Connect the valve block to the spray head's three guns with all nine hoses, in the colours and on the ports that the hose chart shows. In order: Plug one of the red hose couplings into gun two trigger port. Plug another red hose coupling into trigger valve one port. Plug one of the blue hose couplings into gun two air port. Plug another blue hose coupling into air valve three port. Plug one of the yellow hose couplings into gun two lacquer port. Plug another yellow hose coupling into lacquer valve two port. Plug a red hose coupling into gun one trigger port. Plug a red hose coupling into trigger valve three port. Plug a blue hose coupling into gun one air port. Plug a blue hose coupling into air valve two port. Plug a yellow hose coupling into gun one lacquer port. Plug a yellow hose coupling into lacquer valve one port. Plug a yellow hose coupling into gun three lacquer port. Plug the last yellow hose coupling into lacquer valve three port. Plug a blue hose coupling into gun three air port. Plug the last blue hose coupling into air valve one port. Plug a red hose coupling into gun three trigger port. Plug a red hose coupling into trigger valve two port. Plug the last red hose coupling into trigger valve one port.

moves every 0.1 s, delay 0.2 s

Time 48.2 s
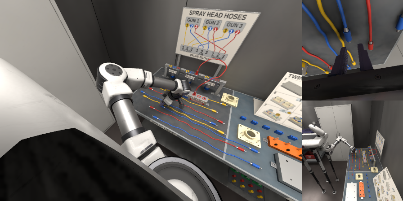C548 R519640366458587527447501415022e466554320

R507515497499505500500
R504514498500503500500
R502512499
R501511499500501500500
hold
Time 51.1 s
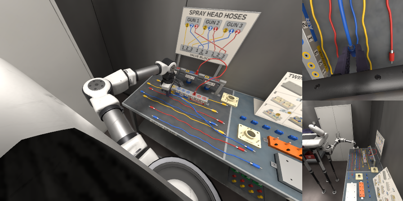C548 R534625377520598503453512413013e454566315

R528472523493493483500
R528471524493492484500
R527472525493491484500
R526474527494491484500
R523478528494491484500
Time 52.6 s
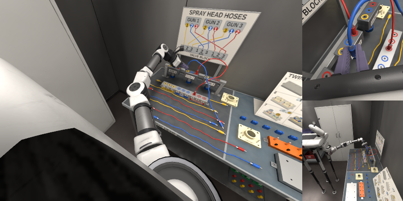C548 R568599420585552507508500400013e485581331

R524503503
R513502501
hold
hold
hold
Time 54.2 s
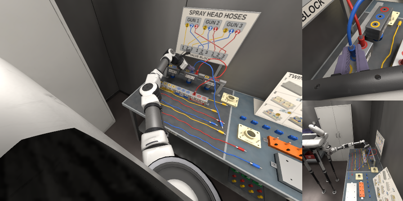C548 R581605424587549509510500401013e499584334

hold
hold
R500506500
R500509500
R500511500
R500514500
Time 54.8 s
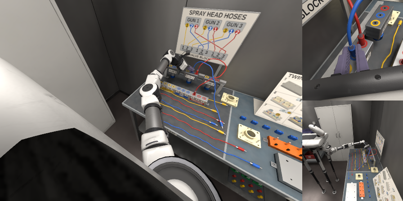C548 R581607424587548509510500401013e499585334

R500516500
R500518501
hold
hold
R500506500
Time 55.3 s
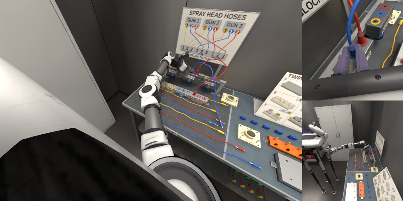C548 R581608424588547510510501401013e499587334

R500498500
R500497500
hold
hold
R500496500
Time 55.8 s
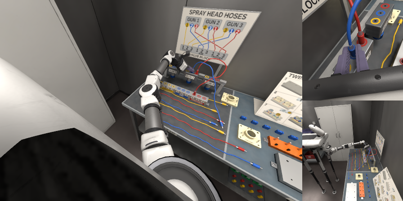C548 R581608423587549509510500401013e498586334

hold
hold
R499498500
R499500500501500499510
R499501500500499499509
hold
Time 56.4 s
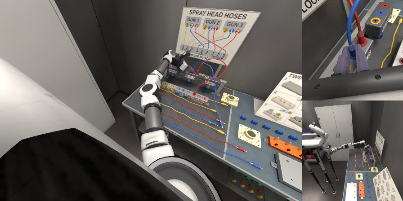C548 R581608423586550509510500400013e499585334

R500501500500500500500
hold
hold
R498500500
R488497499
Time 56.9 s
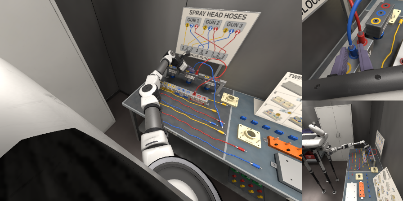C548 R581608424587549509510500401022e498586334

R476494497
R463491492499499501500
R457490486497498502500
R463492473494494504500
R475496460490491507500e440491477
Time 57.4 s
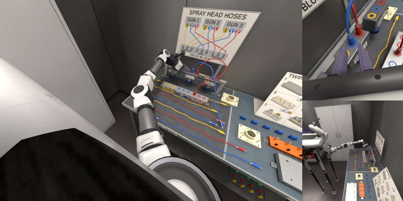C548 R570605421586550510512500401022e489586332

R483499453488490509500e446481475
R487500452487489509500
R492501452487488509500
R497501453488488509500
R502502453489488509500
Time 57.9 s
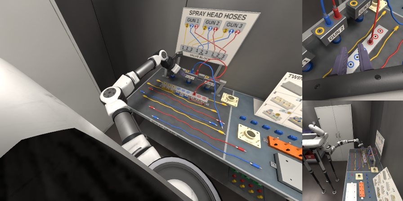C548 R558604399576563514531484406022e461580321

R506503453489488510500
R510503454490488510500
R514504455491487510500
R518505455491487511500e513459496
R521505456491487511500e517476504
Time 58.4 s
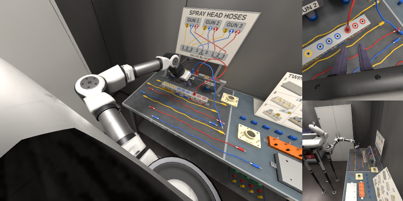C548 R561605374560578517555475420022e452560312

R524506458491487510500e520495513
R525508461491487510500e525500518
R525510465490487511500e531504522
R526511467489488511500e537501522
R527513470488489510500e540506523
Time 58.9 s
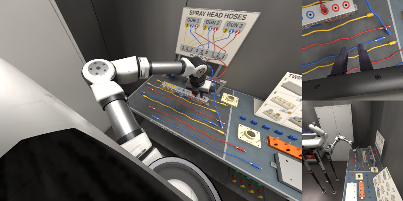C548 R573609351540591515576476440022e461548315

R527514473488489510500e542509522
R528515476488489510500
R529515477487490509500
R529516479487490509500
R528517481487490509500
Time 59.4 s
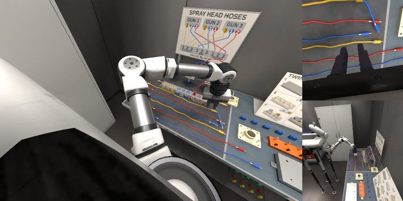C548 R587616336520598500591481463022e483551326

R529517483487491509500
R529517483486491508500
R529519484486491508500
R529521486487491508500
R527526491489492508500
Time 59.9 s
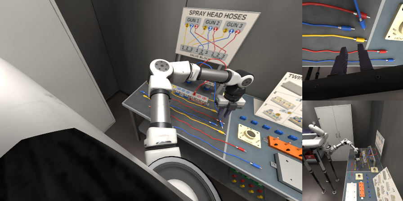C548 R603625327506597477598490484022e507557332

R522531497491493507500
R513529503494495503500
R505522506
R501511505500500500500
R500503502
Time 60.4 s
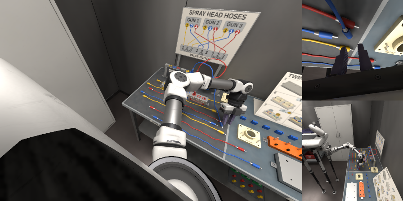C548 R614640324499592461600500496022e526569332

hold
hold
R500500500504499500487
R499500501508497500500
R499500501512496500500
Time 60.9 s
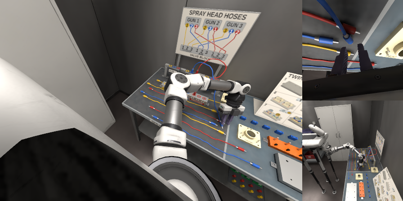C548 R614642325499592462600500496022e527571332

R498500501514496500500
R498500500516496500500
R498501498515496500500
R499503494512496500500
R500506490508497500500
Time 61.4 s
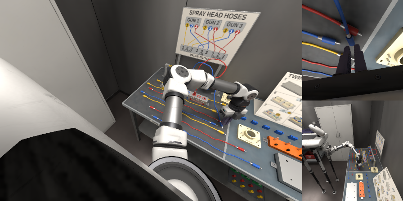C548 R613642325501599485600500503009e525562332

R500509491
R501511495
R500512498
R500511500500500501512
R500507500
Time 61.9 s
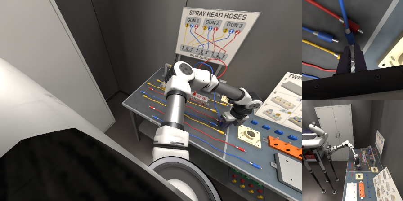C548 R613646322501600495600499507009e526558331

hold
hold
hold
hold
R500499501
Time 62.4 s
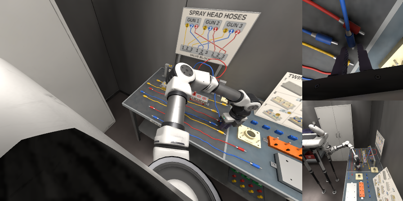C548 R613648322500600495600500507021e527559331

R500500507
R499501514
R499500516
R499499514
R499500509
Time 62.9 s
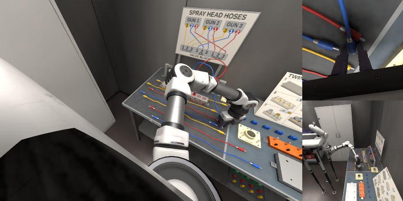C548 R613649326500600495600500507021e527561331

hold
hold
R500500500500500500479
hold
hold
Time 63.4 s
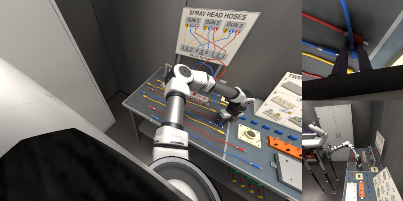C548 R612649329500600495600500507021e526561331

hold
hold
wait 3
R499488499501501499500
R497476499502502498500
R489472504504505496500
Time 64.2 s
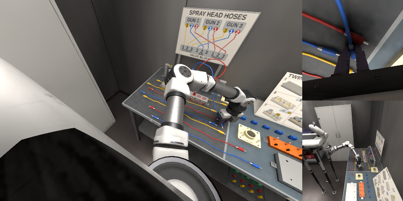C548 R612649329500600495600500507014e526561331

R481476509507509494500
R477483513509512492500
R476489514509513492500
R475492514509513492500e455498499
R475493514509513491500e451511500
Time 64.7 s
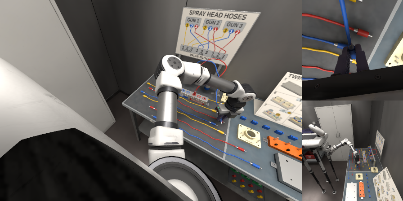C548 R606637332509599504599491494014e514551330

R476493514509513491500e451511497
R476493516510513491500
R476493517510512491500
R476492518510512492500
R476492519511512492500
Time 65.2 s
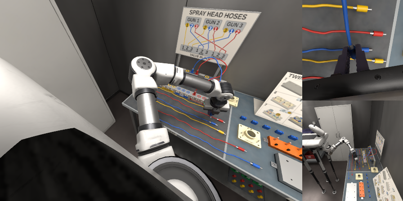C548 R592632340528594517592479467014e489553328

R477492521511512492500
R478491524511512492500
R478491526512512492500
R479491528512512492500
R479492530512512493500
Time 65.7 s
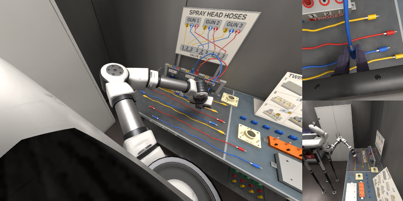C548 R580628350547584527578475443014e466555320

R481493531512511493500e475514485
R482494530513511492500e477514485
R484495529513511491500e480520487
R485497528512510491500e480532488
R487499526512510490500e483542489
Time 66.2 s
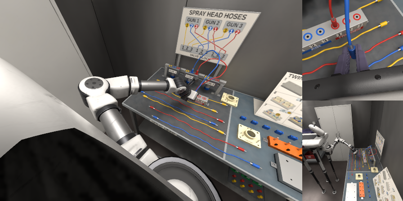C548 R569623366564569532560481422014e451563312

R488501524512510490500e487555489
R490502523512510490500e493566489
R494503523512510489500
R501506524512509489500
R509507524511508490500
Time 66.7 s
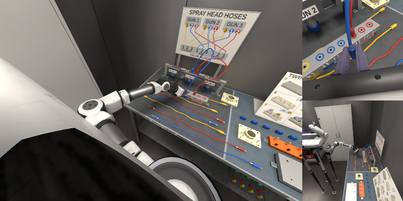C548 R562623380581549532542490410014e443588306

R521507520508505493500
R530507515504502497500
R529505511502501499500
R521503508
R511502504
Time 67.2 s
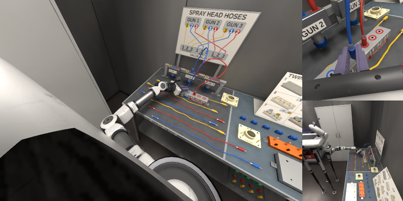C548 R571627392591531528530499405014e457613310

hold
hold
hold
hold
hold
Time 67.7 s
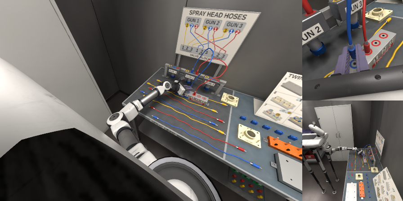C548 R575627394591531529530500405014e459613312

hold
hold
hold
R499505502
R498509504500500501500
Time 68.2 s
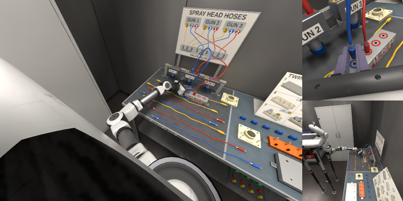C548 R575627394591531528530500405014e459613311

R499510503
R500509501
R500509500
R499508500
hold
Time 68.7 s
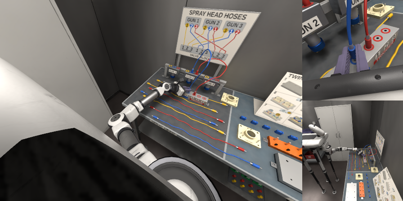C548 R575631395591532529530500405014e460615311

hold
hold
R501506500
R501509500
R501512500
R501514500
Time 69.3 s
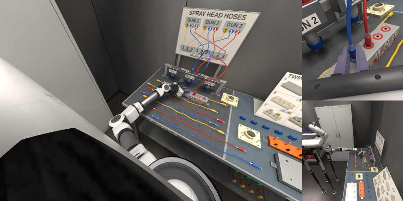C548 R575633395591531529530500405014e461617311

R501516500
R501515500
hold
hold
R501506500
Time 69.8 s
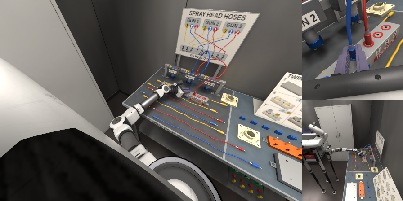C548 R575634395591529529530501405014e462619310

R501498500
R501496500
hold
hold
hold
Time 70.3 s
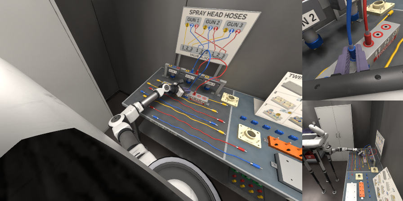C548 R575634394590533528530500405014e461616310

hold
hold
R500499500
R500501500500500499510
R500501500500500499509
hold
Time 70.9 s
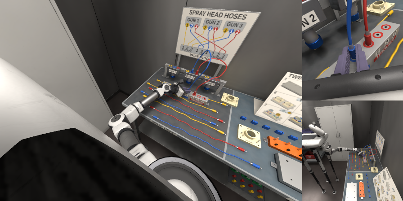C548 R575634395590532528530500405014e461616311

hold
R498501499
R488498496
R477494492
R467489486498499501500
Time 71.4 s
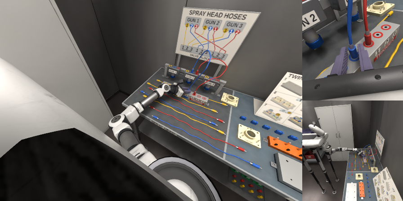C548 R573634394590532528530500405023e459617309

R465484480494497502500
R479481477489495503500
R497480477485494504500
R508482478483493505500
R510483478483492505500
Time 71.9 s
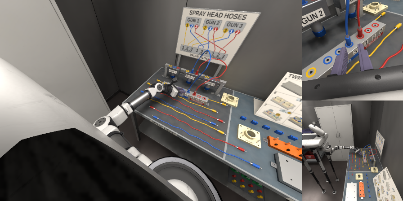C548 R561626385588538529535490407023e447609303

R511482477483492505500
R512482476483492505500
R514484476483492505500
R516486475483492504500e514442506
R518488473483491504500e519444505
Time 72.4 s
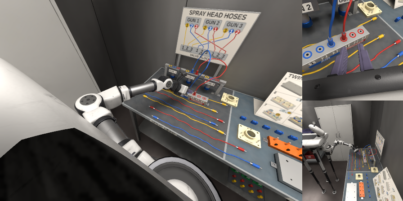C548 R566617373579554527550467420023e444577307

R520490471483491505500e521449504
R523492469484490505500e523462506
R525494468484490504500e522477508
R528497467484489504500e521493513
R530499465485489504500e521504517
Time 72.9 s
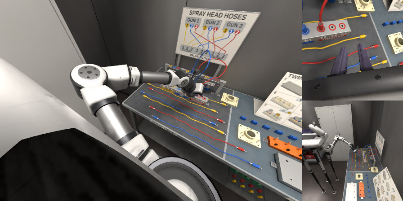C548 R577611357570568521565450443023e454549310

R532501464485489504500e525514522
R533503464485488504500e530510522
R534504466485487504500e537501520
R535505469486487504500e539506521
R534506476487487503500e540508519
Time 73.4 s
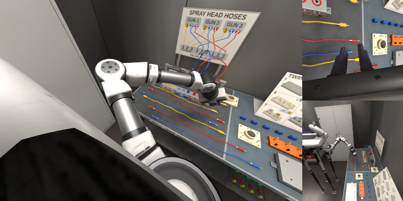C548 R594612338561578514578443474023e467550319

R533507483487486503500
R531508490488486503500
R530508496488485503500
R528509503489484503500
R527510510490484503500
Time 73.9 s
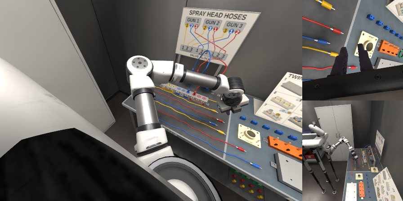C548 R612615328553584508584446508023e489552328

R526510516490484502500
R525511521491484502500
R523512527492483502500
R522512531492483502500
R521511533492483502500
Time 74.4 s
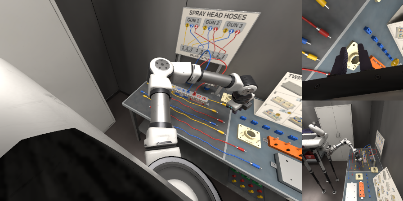C548 R626621336546588507579455542023e507555332

R521512534493483502500
R521513535493482502500
R520515535493483502500
R515521535493485502500
R509527533495488502500
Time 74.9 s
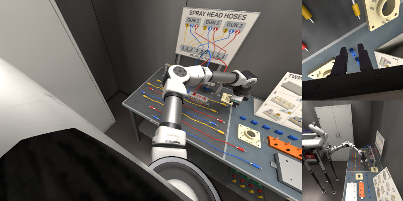C548 R637628354540591507562467571023e524562332

R502526525498493501500
R498520515
R497510508
R499503503500500500500
hold
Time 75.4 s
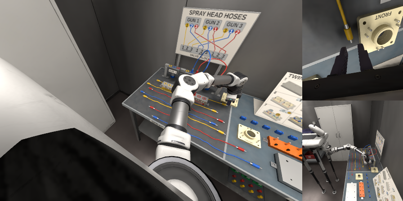C548 R640640367537593506552474581023e535572331

R500500499
R499501500
R495506504498499501500
R491512507497499502500
R492514506497500501500
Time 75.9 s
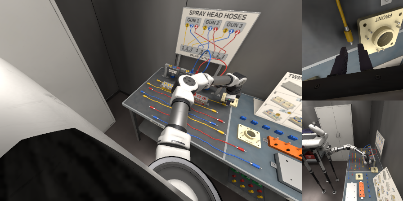C548 R640640367537593506552474582023e535573331

R495513505498500501500
R498512503
R500511502
R501507501
hold
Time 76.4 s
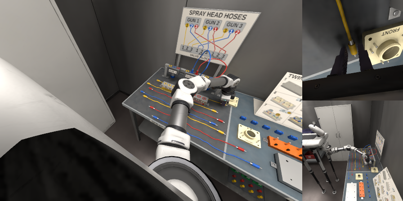C548 R637647370535594503552478583023e535577331

hold
R500501500499500500477
hold
hold
hold
